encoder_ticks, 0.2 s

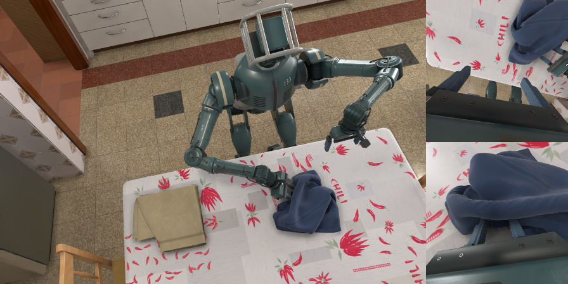R joints 63 37 -69 101 74 -55 173, 512 -23 29, 29 62 -73, 91 -42 0, 42. L joints 125 39 -102 96 117 -98 56, 441 176 240, 0 0 -100, 0 -100 0, 110. Torso joints 265. Base. Camera 997 -340 1404, -52 2 -85, 22 97 -11
2764,2465,1258,3202,2894,1427,4013,42,3467,2497,885,3143,3384,938,2682,110,265,0,0,2048

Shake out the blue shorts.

2762,2465,1258,3201,2893,1429,4012,42,3467,2497,885,3142,3384,938,2682,110,265,0,0,2048
